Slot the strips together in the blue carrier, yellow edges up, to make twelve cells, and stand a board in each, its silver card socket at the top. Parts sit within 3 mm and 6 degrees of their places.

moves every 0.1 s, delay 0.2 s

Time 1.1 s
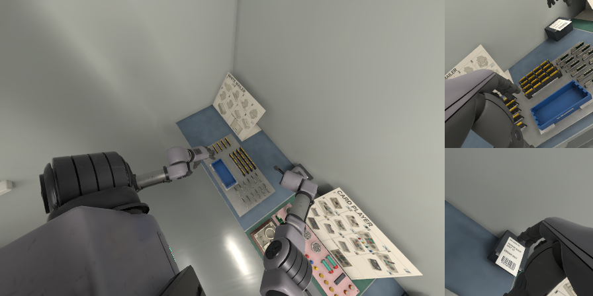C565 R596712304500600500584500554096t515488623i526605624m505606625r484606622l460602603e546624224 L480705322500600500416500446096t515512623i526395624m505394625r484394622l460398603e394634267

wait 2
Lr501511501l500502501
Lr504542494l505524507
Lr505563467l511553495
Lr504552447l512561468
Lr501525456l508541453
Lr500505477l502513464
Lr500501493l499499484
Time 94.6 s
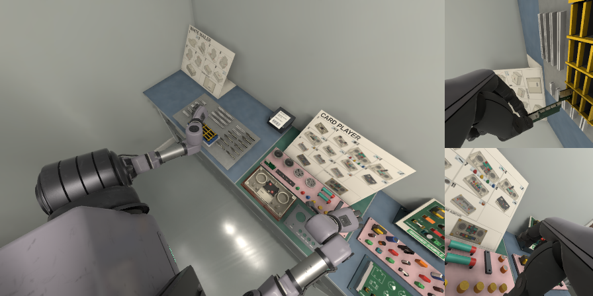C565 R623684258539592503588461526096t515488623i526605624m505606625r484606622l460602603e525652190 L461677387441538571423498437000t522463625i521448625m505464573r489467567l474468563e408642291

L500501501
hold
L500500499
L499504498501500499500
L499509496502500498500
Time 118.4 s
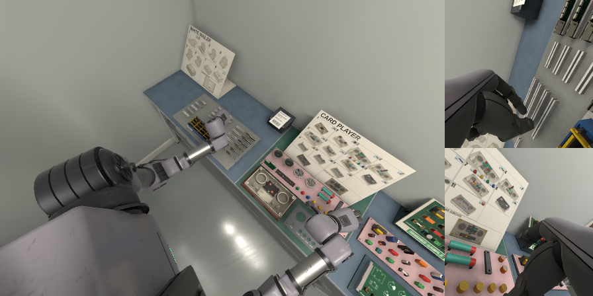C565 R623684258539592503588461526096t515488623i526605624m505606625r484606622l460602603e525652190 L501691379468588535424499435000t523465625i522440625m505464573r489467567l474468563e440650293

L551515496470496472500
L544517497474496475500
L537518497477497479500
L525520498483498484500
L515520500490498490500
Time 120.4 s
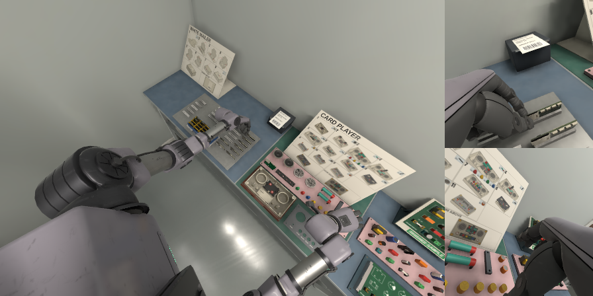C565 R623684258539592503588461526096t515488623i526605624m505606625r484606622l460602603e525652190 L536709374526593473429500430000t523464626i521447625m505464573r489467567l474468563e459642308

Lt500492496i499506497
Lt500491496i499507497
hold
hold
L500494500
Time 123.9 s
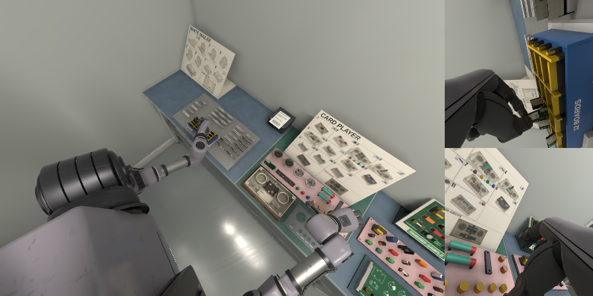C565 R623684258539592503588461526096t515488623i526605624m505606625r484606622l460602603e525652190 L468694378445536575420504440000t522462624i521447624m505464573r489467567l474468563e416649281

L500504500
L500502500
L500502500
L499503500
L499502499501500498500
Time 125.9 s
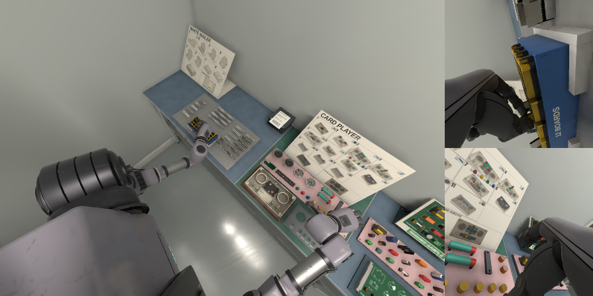C565 R623684258539592503588461526096t515488623i526605624m505606625r484606622l460602603e525652190 L468698378446537576420507440000t523465625i521444625m505464573r489467567l474468563e417649280

hold
hold
L498496500505500495500
L497492500509500491500
L495491500511500489500
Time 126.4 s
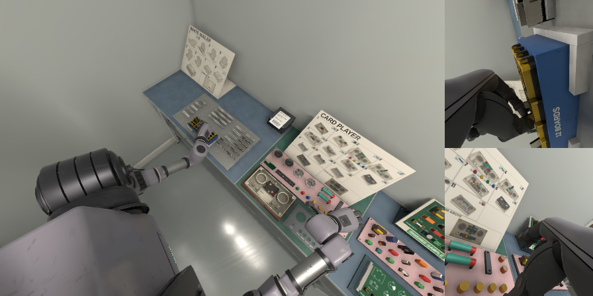C565 R623684258539592503588461526096t515488623i526605624m505606625r484606622l460602603e525652190 L468698378447536577420511440000t523465625i521444626m505464573r489467567l474468563e416649281

L496492500511500489500
L500496502508500492500
L504499505
L505500506501500499500
L504499505
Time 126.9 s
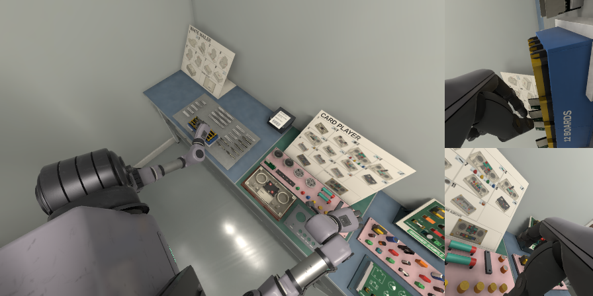C565 R623684258539592503588461526096t515488623i526605624m505606625r484606622l460602603e525652190 L467694379452532582424531443000t523465625i521445625m505464573r489467567l474468563e415648282

L502498502
L501495501
L500490500
L501486500
L509485498495500497500
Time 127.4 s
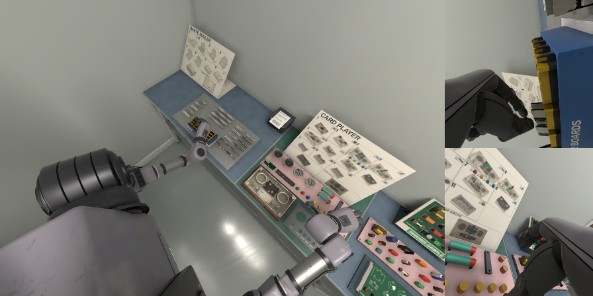C565 R623684258539592503588461526096t515488623i526605624m505606625r484606622l460602603e525652190 L468692380452532582424531444000t523465625i521445625m505464573r489467567l474468563e415648283

L518487497488501493500
L528490495482502489500
L535494494477502486500
L541497494473502483500
L546500494470503481500
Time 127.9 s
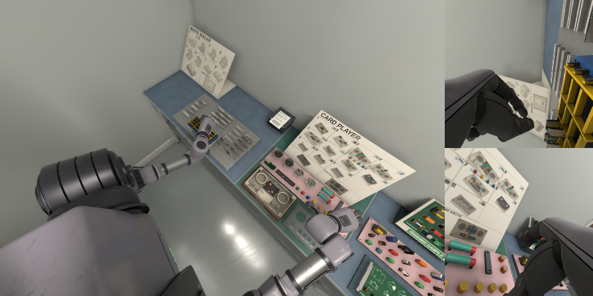C565 R623684258539592503588461526096t515488623i526605624m505606625r484606622l460602603e525652190 L478688378460556573427528438000t523465625i521445625m505464573r489467567l474468563e416649281

L547503494468503480500
L550506493466504479500
L550509493466504479500
L548512494467504479500
L545515494468503481500
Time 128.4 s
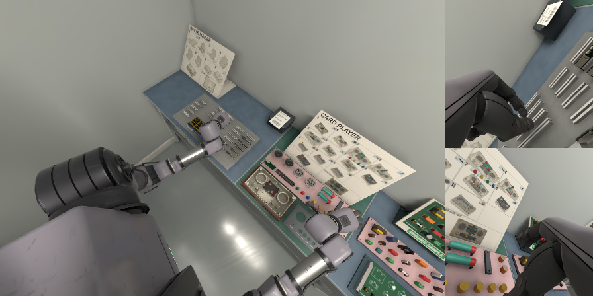C565 R623684258539592503588461526096t515488623i526605624m505606625r484606622l460602603e525652190 L505691373492595529431516430000t523464625i521445625m505464573r489467567l474468563e431651289

L542516495470503482500
L536517496474502484500
L529519497479502487500
L520520497485501491500
L513521498490500494500
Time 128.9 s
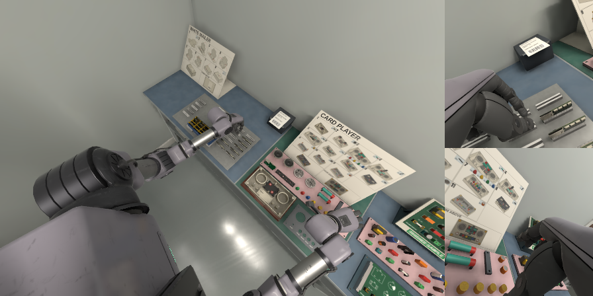C565 R623684258539592503588461526096t515488623i526605624m505606625r484606622l460602603e524652190 L527699369521596482429502429000t523464625i521445625m505464573r489467567l474468563e443647302

L505521499
L501519500
L499514500500500500500
L500509500
hold
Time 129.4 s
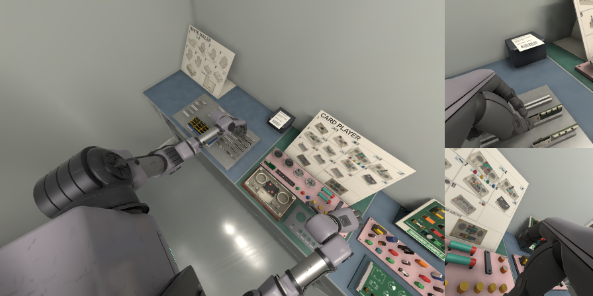C565 R623684258539592503588461526096t515488623i526605624m505606625r484606622l460602603e525652190 L530709368526593473429500429000t523464625i521445625m505464573r489467567l474468563e449646303

hold
L499500500
hold
Lt500497500i500503499
hold
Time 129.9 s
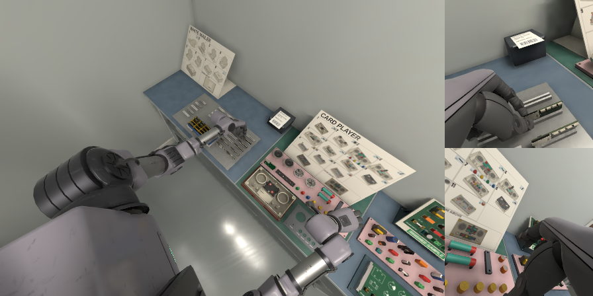C565 R623684258539592503588461526096t515488623i526605624m505606625r484606622l460602603e525652190 L530710368526593473429500429000t523465625i521445625m505464573r489467567l474468563e450646303

hold
Lt500497499i500504498
Lt500496499i500506497
Lt499495498
Lt499494498i499507497
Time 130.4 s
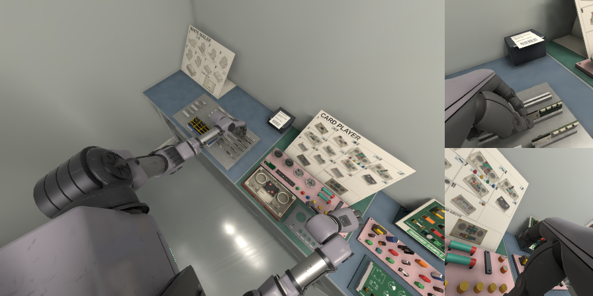C565 R623684258539592503588461526096t515488623i526605624m505606625r484606622l460602603e525652190 L530710368526593473429500429000t523463625i521447624m505464573r489467567l474468563e450646303

Lt500493497i499507497
Lt500492497i499508497
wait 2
L500493500
L498485500501500501500
L489476501506500505500
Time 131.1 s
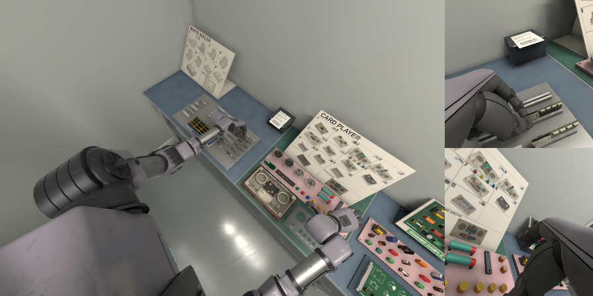C565 R623684258539592503588461526096t515488623i526605624m505606625r484606622l460602603e525652190 L530709368526593473429500429000t522463625i521448624m505464573r489467567l474468563e449646303

L477469502512501511500
L465464502519502517500
L456462502523502522500
L450464503527502525500
L445466503530502527500
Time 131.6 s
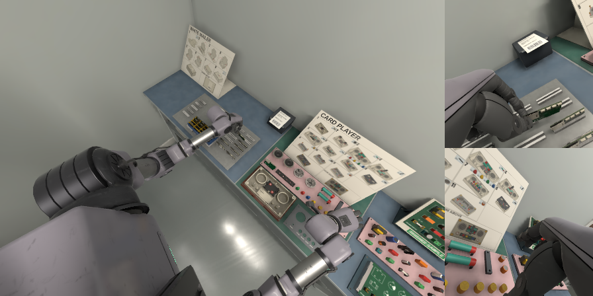C565 R623684258539592503588461526096t515488623i526605624m505606625r484606622l460602603e525652190 L516693370505600497428501431000t522463625i521448624m505464573r489467567l474468563e437648299

L443472503531502529500
L442478503531502529500
L444486504530501529500
L446491504529501528500
L453497503526502525500
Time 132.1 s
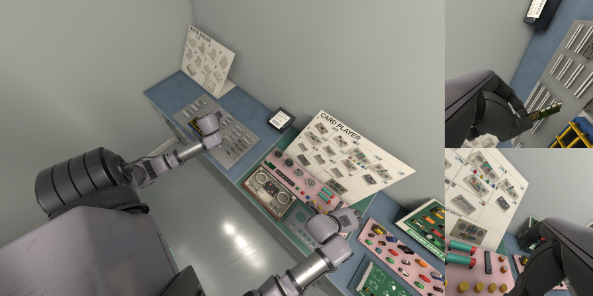C565 R623684258539592503588461526096t515488623i526605624m505606625r484606622l460602603e525652190 L486679374460579547425502434000t522463625i521448624m505464573r489467567l474468563e422649288

L460501503523502522500
L469504503518502517500
L478505502513501512500
L489503501507501507500
L496502500502500503500
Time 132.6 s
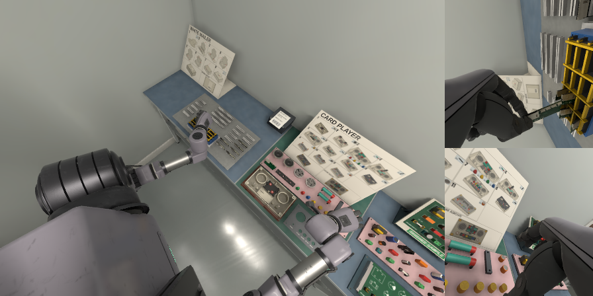C565 R623684258539592503588461526096t515488623i526605624m505606625r484606622l460602603e525652190 L467677376441540570423500436000t522463625i521448624m505464573r489467567l474468563e411646282

hold
hold
L499504499501499498500
L499509498501498497500
L499517497501498497500
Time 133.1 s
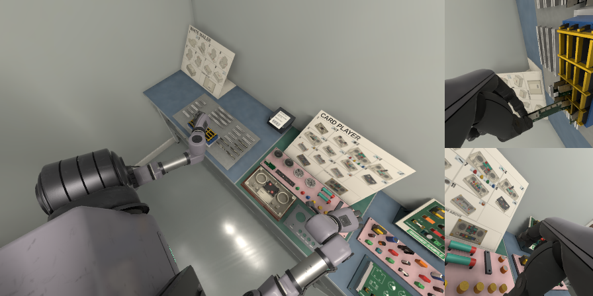C565 R623684258539592503588461526096t515488623i526605624m505606625r484606622l460602603e525652190 L465678376440537571424500436000t522463625i521448624m505464573r489467567l474468563e410646281

L499524498502499498500
L499530499
L499532500
L500528501
L501521500
